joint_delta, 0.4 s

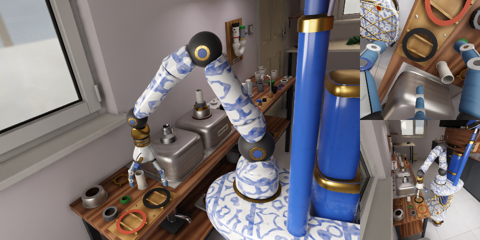R joints -10 17 -2 118 1 45 24, 444 57 121, 0 1 -100, 96 -29 -1, 132, tips 0 -74 147, 64 37 147, -64 37 147. Torso joints 468. Base. Camera -7 677 688, 39 -82 -42, -92 -36 -14

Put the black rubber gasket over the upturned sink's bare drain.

R507565501523504410491496t500501500i498498500m502499499 B500500500
